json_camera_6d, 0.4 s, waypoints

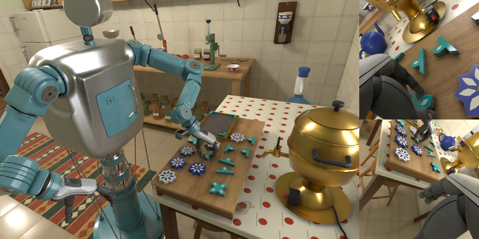R -251 253 611, 8 87 48, 88 -29 39, 96, tips 15 -12 123, 21 106 124, 4 106 125. L 121 157 950, 8 87 48, -99 0 15, 19, tips 15 -23 125, 15 -70 125, 6 -44 74. Base. Camera 694, -8 -87 -48
{"right": {"position": [-0.251, 0.253, 0.611], "rotation": [-0.476, -0.394, 0.786, 0.876, -0.289, 0.386], "gripper": 0.096, "thumb": [0.015, -0.012, 0.123], "index": [0.021, 0.106, 0.124], "middle": [0.004, 0.106, 0.125]}, "left": {"position": [0.121, 0.157, 0.950], "rotation": [-0.135, 0.490, -0.861, -0.988, -0.001, 0.155], "gripper": 0.019, "thumb": [0.015, -0.023, 0.125], "index": [0.015, -0.070, 0.125], "middle": [0.006, -0.044, 0.074]}, "base": [0.000, 0.000, 0.000]}

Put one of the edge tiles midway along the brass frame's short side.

{"right": {"position": [-0.251, 0.253, 0.611], "rotation": [-0.476, -0.394, 0.786, 0.876, -0.289, 0.386], "gripper": 0.096, "thumb": [0.015, -0.012, 0.123], "index": [0.021, 0.106, 0.124], "middle": [0.004, 0.106, 0.125]}, "left": {"position": [0.121, 0.159, 0.951], "rotation": [-0.136, 0.490, -0.861, -0.988, -0.001, 0.155], "gripper": 0.005, "thumb": [0.015, -0.034, 0.125], "index": [0.015, -0.062, 0.126], "middle": [0.006, -0.044, 0.074]}, "base": [0.000, 0.000, 0.000]}
